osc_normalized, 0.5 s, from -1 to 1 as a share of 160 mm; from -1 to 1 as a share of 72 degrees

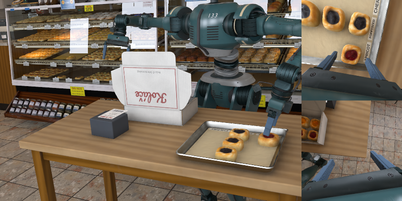R 375 -394 237, 42 10 -90, 62 -76 20, 110. L 389 510 65, 6 -25 -97, -96 -28 1, 86. Base. Camera 1472 1105 559, -63 -72 -29, -73 68 -8

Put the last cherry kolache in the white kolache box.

[0.000, 0.000, 0.000, 0.000, 0.000, 0.000, -1.00, -0.001, -0.011, -0.249, -0.001, 0.001, -0.030, -0.57, 0.000, 0.000, 0.000]
